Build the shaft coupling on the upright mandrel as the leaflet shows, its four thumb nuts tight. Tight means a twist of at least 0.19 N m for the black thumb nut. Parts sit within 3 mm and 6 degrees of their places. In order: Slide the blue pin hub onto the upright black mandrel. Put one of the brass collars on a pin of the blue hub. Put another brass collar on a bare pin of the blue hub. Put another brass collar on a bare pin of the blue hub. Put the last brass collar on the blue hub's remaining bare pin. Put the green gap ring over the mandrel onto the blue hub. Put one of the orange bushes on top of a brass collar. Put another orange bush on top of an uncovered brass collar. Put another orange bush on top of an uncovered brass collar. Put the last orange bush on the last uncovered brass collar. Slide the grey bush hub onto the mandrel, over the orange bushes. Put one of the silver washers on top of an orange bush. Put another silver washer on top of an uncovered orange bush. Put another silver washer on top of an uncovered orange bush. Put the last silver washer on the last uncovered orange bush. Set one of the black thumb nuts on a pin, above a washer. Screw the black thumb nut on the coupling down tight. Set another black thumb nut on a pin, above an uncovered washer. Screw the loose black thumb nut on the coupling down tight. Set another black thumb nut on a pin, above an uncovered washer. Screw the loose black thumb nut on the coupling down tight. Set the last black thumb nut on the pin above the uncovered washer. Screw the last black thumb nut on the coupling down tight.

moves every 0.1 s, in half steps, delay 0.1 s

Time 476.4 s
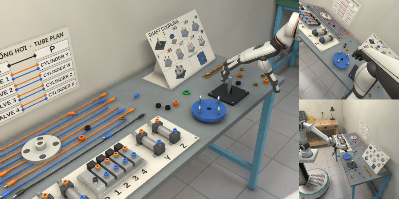C534 R589675526502600499413502549136t522462662i530670662m505671663r482672658l460667630e632570423

R413540527503484503500
R413540527500484504500
R416544526500486504500
R423546523503488503500
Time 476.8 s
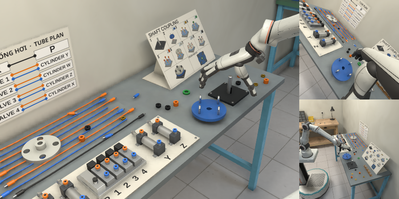C534 R570685532501600498407502538136t522462662i530670662m505671663r482672658l460667630e625576437

R444542518503492503500
R468536512
R485524505503500503500
hold
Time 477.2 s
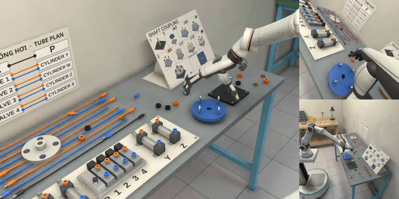C534 R559693535501600499406501533136t522462662i530670662m505671663r482672658l460667630e621580443

hold
hold
hold
hold
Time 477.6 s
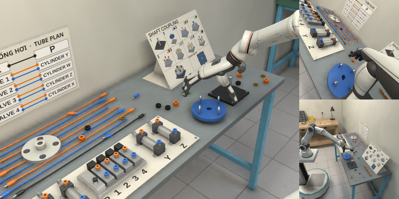C534 R559694536500600500406500533136t522462662i530670662m505671663r482672658l460667630e621580444

hold
hold
R503496499
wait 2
R501500498
R503512499
